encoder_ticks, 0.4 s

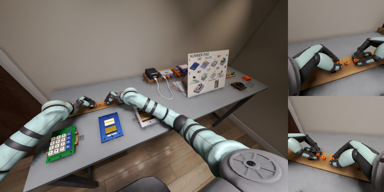R joints 50 28 -34 90 53 -57 85, 616 -11 23, 6 73 -68, 100 -9 -1, 2, tips 12 28 105, 13 49 106, 5 37 63. L joints 53 37 -39 92 57 -56 86, 621 53 23, 6 -67 -74, -100 -9 0, 2, tips 13 -29 105, 13 -51 106, 6 -37 63. Torso joints 188. Base. Camera 177 -36 489, 62 -34 -71, -40 -91 8
2620,2366,1659,3075,2646,1403,3013,2,12,28,105,13,49,106,5,37,63,2654,2471,1600,3092,2701,1412,3027,2,13,-29,105,13,-51,106,6,-37,63,188,0,0,2048

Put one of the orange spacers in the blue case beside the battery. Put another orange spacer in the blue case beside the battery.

2626,2368,1663,3083,2652,1389,3022,1,13,28,105,14,46,105,5,37,61,2659,2475,1602,3099,2708,1401,3034,1,13,-29,105,13,-51,105,6,-37,61,188,0,0,2048
